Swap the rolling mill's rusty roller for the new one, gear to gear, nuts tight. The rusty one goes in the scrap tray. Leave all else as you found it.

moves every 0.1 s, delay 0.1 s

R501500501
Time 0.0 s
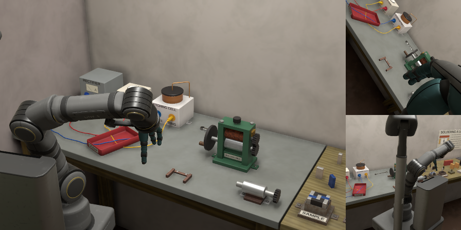C527 R486661522500600500529500596081t513490603i518589604m503590605e411637522

Rm500499500
Ri498500500m500484499
Ri496500500m500463488
Ri496500500m501453468
Ri497500500m502465463
Rm501485474
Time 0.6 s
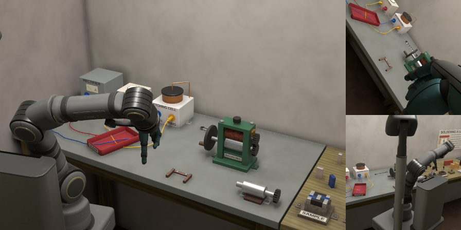C527 R486661522500600500529500596064t513490603i514589604m504544584e411637522

hold
Rm500499495
Rm500500496
R500498502t500506501i500495501
R500496502t500509500i500490498
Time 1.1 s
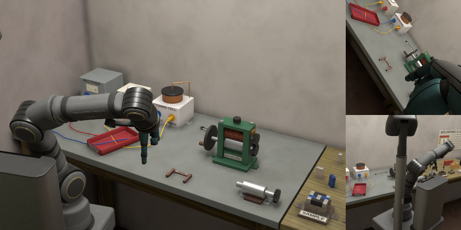C527 R486661522500600500529500596060t513490603i513588604m505537564e411637522

R500495502t500512495i500488493
R501496501t500513488i500487486
R501498501t500511487i500489489
Rt500511491i500490494
Rt501511496i501490499
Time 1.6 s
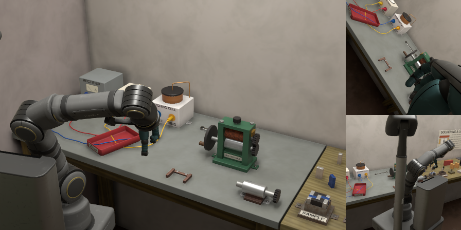C527 R486659522500600500529500596033t513508594i513569593m505537563e412637522

Ri501495500
Rt501504500i501495500
Rt500501500i500496500
R501500502i500497500
Rt500501500
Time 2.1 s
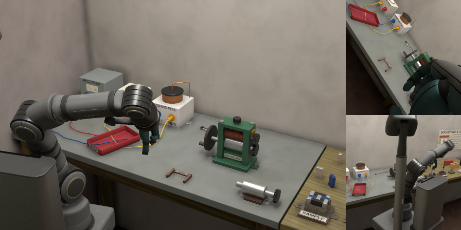C527 R486659522500600500529500596017t514518591i514558592m505537563e412637522

Ri500499500
R501499502t500505499i501494498m500500498
Rt500502500i500499500m501500500
Rt500504499i500497499m500500499
Rt500501500i499502501m500500501
R501501501i500502500
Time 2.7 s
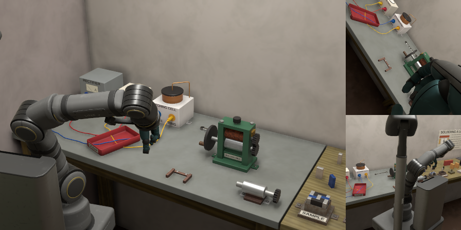C527 R486659522500600500529500596011t514522590i515555591m505537562e412637522

R501506501t500499500e500506500
R500515501i500501500e500514500
R500523501e499523500
R500527502e500527500
R501524502e501527500
